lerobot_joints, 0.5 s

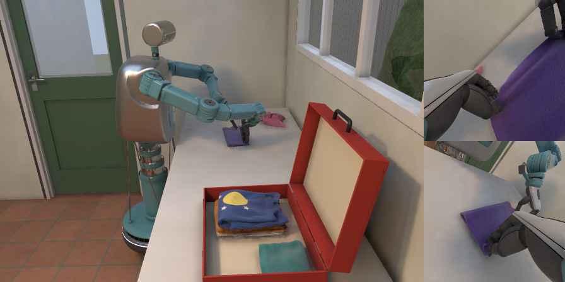R joints 75 27 -75 58 107 -79 -89, 539 -152 24, 0 0 -100, -37 93 0, 0, tips 12 37 125, 22 50 125, 4 54 125. L joints 85 26 -106 105 26 -72 97, 527 68 23, 10 -1 -99, -99 4 -10, 8, tips 16 -37 123, 21 -60 125, 4 -60 125. Torso joints 260. Base. Camera 309 -1892 749, 3 92 -38, 100 -5 -5
{"right_j1.pos": 75.3, "right_j2.pos": 27.1, "right_j3.pos": -74.6, "right_j4.pos": 57.7, "right_j5.pos": 107.0, "right_j6.pos": -78.9, "right_j7.pos": -88.8, "right_grip.pos": 0, "right_thumb_x.pos": 11.6, "right_thumb_y.pos": 37.3, "right_thumb_z.pos": 125.0, "right_index_x.pos": 21.5, "right_index_y.pos": 49.8, "right_index_z.pos": 125.4, "right_middle_x.pos": 4.1, "right_middle_y.pos": 54.4, "right_middle_z.pos": 125.2, "left_j1.pos": 85.3, "left_j2.pos": 25.8, "left_j3.pos": -106.5, "left_j4.pos": 105.4, "left_j5.pos": 25.7, "left_j6.pos": -71.7, "left_j7.pos": 96.7, "left_grip.pos": 9, "left_thumb_x.pos": 15.6, "left_thumb_y.pos": -36.9, "left_thumb_z.pos": 123.0, "left_index_x.pos": 21.3, "left_index_y.pos": -60.4, "left_index_z.pos": 124.8, "left_middle_x.pos": 4.0, "left_middle_y.pos": -60.0, "left_middle_z.pos": 124.8, "t1.pos": 259.9, "forward.pos": 0.0, "left.pos": 0.0, "turn_left.pos": 0.0}

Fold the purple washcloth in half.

{"right_j1.pos": 75.3, "right_j2.pos": 27.2, "right_j3.pos": -74.4, "right_j4.pos": 56.6, "right_j5.pos": 107.1, "right_j6.pos": -79.4, "right_j7.pos": -89.8, "right_grip.pos": 18, "right_thumb_x.pos": 17.1, "right_thumb_y.pos": 29.4, "right_thumb_z.pos": 123.1, "right_index_x.pos": 20.6, "right_index_y.pos": 64.1, "right_index_z.pos": 124.8, "right_middle_x.pos": 4.0, "right_middle_y.pos": 66.0, "right_middle_z.pos": 124.2, "left_j1.pos": 86.3, "left_j2.pos": 25.0, "left_j3.pos": -105.3, "left_j4.pos": 101.9, "left_j5.pos": 31.8, "left_j6.pos": -69.6, "left_j7.pos": 92.7, "left_grip.pos": 36, "left_thumb_x.pos": 14.3, "left_thumb_y.pos": -17.7, "left_thumb_z.pos": 124.2, "left_index_x.pos": 21.2, "left_index_y.pos": -69.6, "left_index_z.pos": 125.0, "left_middle_x.pos": 4.1, "left_middle_y.pos": -69.7, "left_middle_z.pos": 125.4, "t1.pos": 259.8, "forward.pos": 0.0, "left.pos": -0.2, "turn_left.pos": 0.0}
